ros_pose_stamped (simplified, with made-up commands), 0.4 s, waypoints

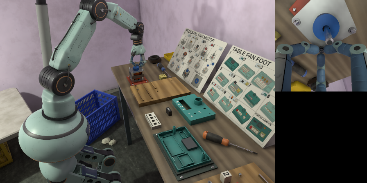R 444 312 84, 0 0 -100, -37 93 0, 11, tips 0 -13 133, 13 7 133, -11 6 133. Base. Camera 106 -934 633, 20 84 -50, 95 -29 -9
pose: {position: {x: 0.4440, y: 0.3116, z: 0.0836}, orientation: {x: -0.191, y: 0.982, z: 0.000, w: 0.001}}
gripper: {position: 0.0108}
thumb: {thumb_x: 0.0000, thumb_y: -0.0132, thumb_z: 0.1330}
index: {index_x: 0.0127, index_y: 0.0072, index_z: 0.1331}
middle: {middle_x: -0.0109, middle_y: 0.0058, middle_z: 0.1328}
base: {forward: 0.0000, left: 0.0000, turn_left: 0.000}

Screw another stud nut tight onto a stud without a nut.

pose: {position: {x: 0.4440, y: 0.3115, z: 0.0847}, orientation: {x: -0.220, y: 0.975, z: 0.000, w: 0.002}}
gripper: {position: 0.0000}
thumb: {thumb_x: 0.0000, thumb_y: -0.0080, thumb_z: 0.1316}
index: {index_x: 0.0077, index_y: 0.0040, index_z: 0.1310}
middle: {middle_x: -0.0057, middle_y: 0.0039, middle_z: 0.1315}
base: {forward: -0.0007, left: 0.0007, turn_left: 0.000}
